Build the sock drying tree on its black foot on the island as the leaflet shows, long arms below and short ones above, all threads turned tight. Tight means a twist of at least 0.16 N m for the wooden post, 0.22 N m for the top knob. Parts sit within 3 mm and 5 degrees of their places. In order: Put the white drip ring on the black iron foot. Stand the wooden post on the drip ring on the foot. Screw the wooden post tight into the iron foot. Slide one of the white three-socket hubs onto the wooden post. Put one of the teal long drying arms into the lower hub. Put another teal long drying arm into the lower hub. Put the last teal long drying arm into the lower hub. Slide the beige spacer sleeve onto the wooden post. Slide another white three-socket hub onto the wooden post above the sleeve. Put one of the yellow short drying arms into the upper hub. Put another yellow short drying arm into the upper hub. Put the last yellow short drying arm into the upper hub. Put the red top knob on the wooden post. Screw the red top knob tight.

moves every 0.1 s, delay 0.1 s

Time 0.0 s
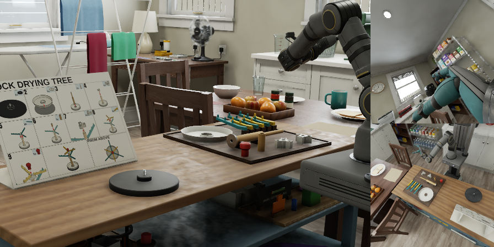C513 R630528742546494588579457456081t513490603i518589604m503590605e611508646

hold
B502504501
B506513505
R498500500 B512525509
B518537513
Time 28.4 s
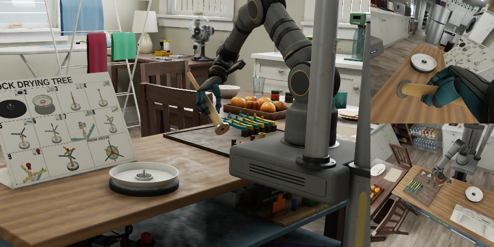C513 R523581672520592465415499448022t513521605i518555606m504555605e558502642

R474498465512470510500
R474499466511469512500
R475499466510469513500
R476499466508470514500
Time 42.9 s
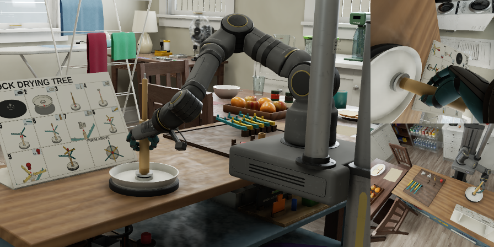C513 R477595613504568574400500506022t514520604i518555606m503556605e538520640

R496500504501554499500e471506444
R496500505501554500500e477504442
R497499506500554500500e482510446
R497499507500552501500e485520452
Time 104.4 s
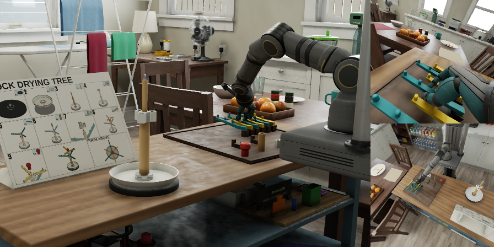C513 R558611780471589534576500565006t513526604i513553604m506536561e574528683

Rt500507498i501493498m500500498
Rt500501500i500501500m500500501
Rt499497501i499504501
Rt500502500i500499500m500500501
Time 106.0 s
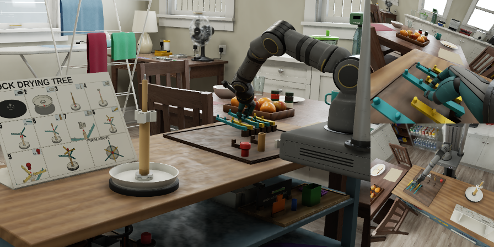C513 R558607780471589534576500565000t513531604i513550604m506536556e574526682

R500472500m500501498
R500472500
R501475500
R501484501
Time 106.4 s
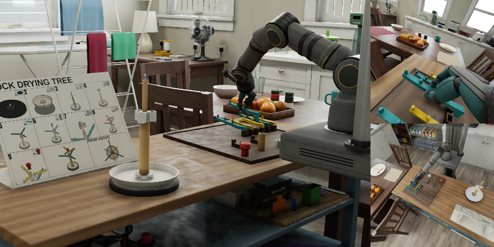C513 R558597780471589534576500565000t513531603i513550604m506537553e576520681

hold
hold
hold
hold
R495496489500499500500
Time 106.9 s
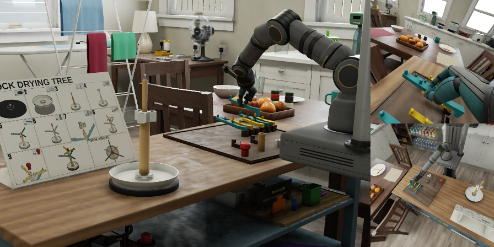C513 R558595780471589534576500565000t513531603i513550604m506537553e577517680

R489492476499498499500
R482487460498497498500
R479484450497495497500
R475481443496494496500e503471463
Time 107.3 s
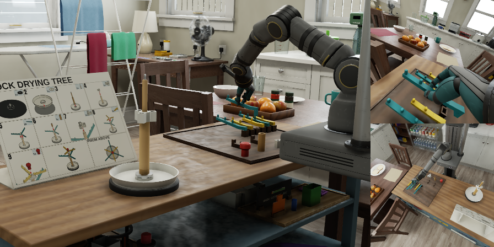C513 R554592772471590533574500567000t513531603i513550604m506537553e576513674

R474480439496492496500e508471463
R474480438496490496500
R476480437496488495500
R477480437496486495500
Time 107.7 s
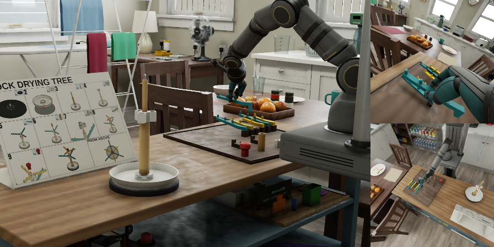C513 R545585750472592526567499574000t513531603i513550604m506537553e578502660

R477480436496484495500
R479480436497481495500
R480480435497479495500
R482481435498478496500
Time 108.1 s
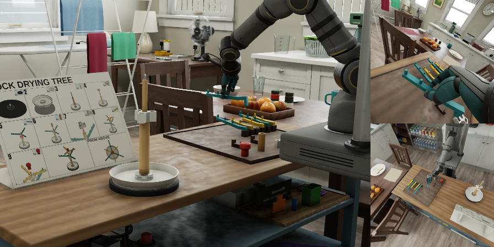C513 R536578725473595517551499586000t513531603i513550604m506537553e587493648

R483482435498478496500
R484484434499477497500
R485485434499477498500
R486485433500478499500
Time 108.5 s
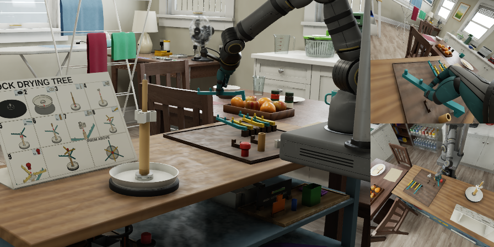C513 R530571700474596508524498597000t513531603i513550604m506537553e599486643

R486486433500479500500
R485487433500480501500
R485488434499481501500
R484488434499482502500
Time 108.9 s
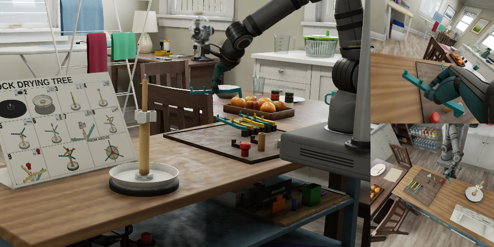C513 R524566674473596501496498600000t513531603i513550604m506537553e609483642

R483489434499482503500
R482490434499482503500
R481491435499482503500
R479492435498482504500
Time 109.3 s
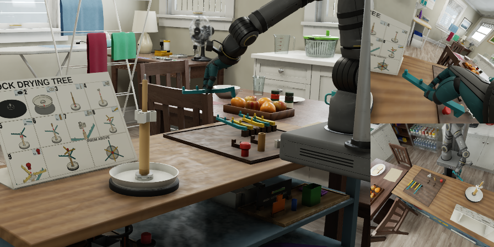C513 R518562649471595494473497596000t513531603i513550604m506537553e611483640

R476492436498482504500
R473493438497481505500
R469494440497480505500
R465495443497478505500
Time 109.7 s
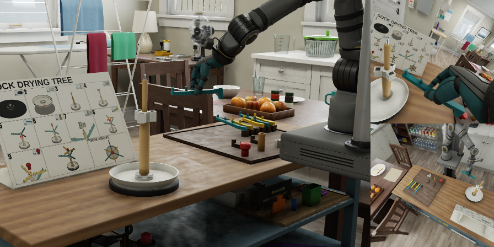C513 R509559624469594485451497587000t513531603i513550604m506537553e606485634

R460497447497476504500
R454499453496473504500
R449500459496471504500
R446502468496469504500
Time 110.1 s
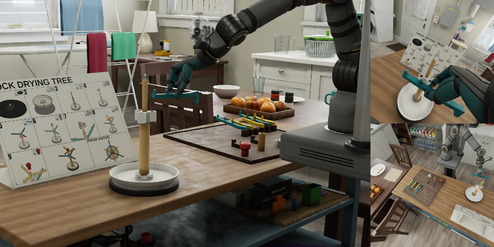C513 R495558602471592473427497568000t513531603i513550604m506537553e597489629

R446503476497470503500
R453503486497474503500
R463502493497480503500
R479500499
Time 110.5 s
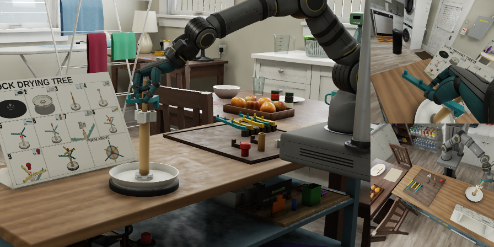C513 R476559590482590460407497537000t513531603i513550604m506537553e580499631

R491499502498495501500
hold
hold
hold
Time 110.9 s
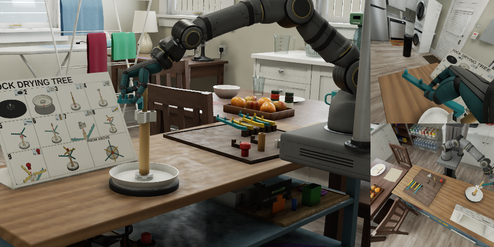C513 R471559589485589457404497527000t513531603i513550604m506537553e575504635

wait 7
R501499502
hold
hold
hold
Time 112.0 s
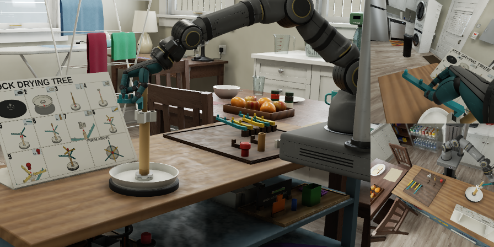C513 R471559589484589456404496527000t513531603i513550604m506537553e575504635

R501502501500501500500
R502506501500502500500
R502508501
R502509501
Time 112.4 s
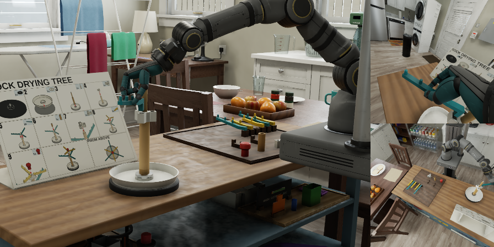C513 R471561589484589457404496528000t513531603i513550604m506537553e575503634

R501509502498501501500
R501509502496501501500
R501508503495500502500
R501507503494500502500
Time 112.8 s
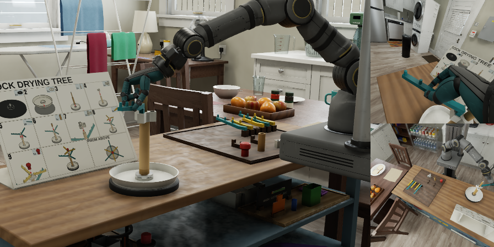C513 R471565589483587454405496530000t513531603i513550604m506537553e575504634

R501506503494500502500
R501505502495500501500
R501503502
hold
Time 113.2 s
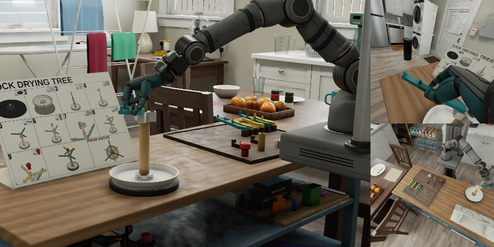C513 R472567590481584448405496530000t513531603i513550604m506537553e575503636

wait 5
R501500501t501506498i501493498
R501500501499500500500t500501500i500499500
Rt500499500i500501500
R500498501t500499500i500502500
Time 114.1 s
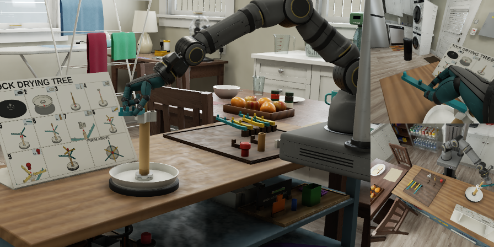C513 R472567590481583448405497530001t513530604i513551605m506537553e575503636

R501493501t500498500i500502500
R503485502501502500500t500498500i500502500
R509476504501506500500t500494500i500505500m500500502
R517470507501510500500t500493500i500504500m500499506
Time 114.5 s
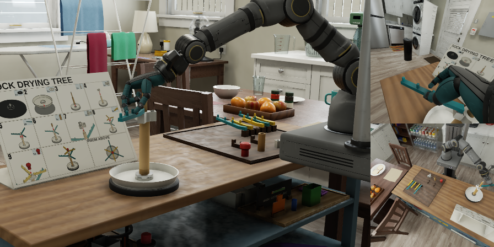C513 R472565590481583448405497530005t512528604i513554605m506537553e576503636

R528466513501517500500m500499506
R537464519501524499500m500500506
R542464528500530499500m500500502
R542466536500533499500t500499501m500500502
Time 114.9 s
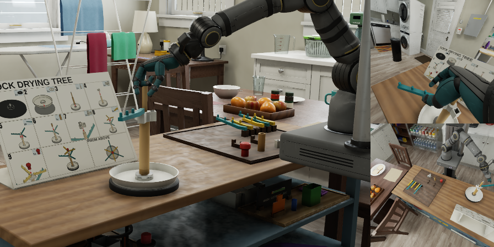C513 R481553594471584454413497548013t512522604i513558605m506536560e589493630

R538471546501533499500
R534477553501532499500m500500502
R528484560501530498500
R524490564501528498500
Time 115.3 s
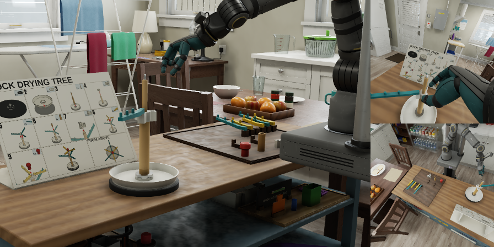C513 R495542610455584469439497580014t512521605i513558605m506536562e605486632

R519496568501525497500
R516501570501523497500
R513505571501521497500
R512509570501520497500
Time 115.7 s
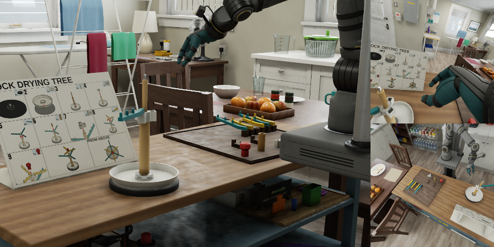C513 R502540635450585485469498595014t512521605i513558605m506536563e610483637

R511511569501519497500
R511513569500518497500
R512515569500517497500
R513517568500517496500
